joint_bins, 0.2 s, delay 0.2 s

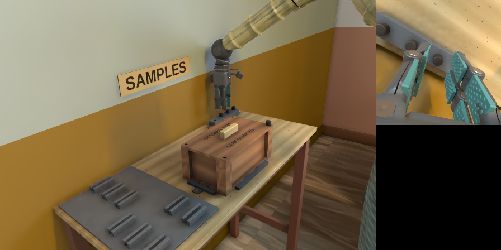R joints 133 28 13 82 -35 -57 -8, 848 -414 80, -1 0 -100, -29 96 0, 32. Torso joints 506. Camera 125 539 507, 65 -65 -40, -73 -68 -6

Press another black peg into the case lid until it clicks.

123 127 129 125 129 129 127 67 128
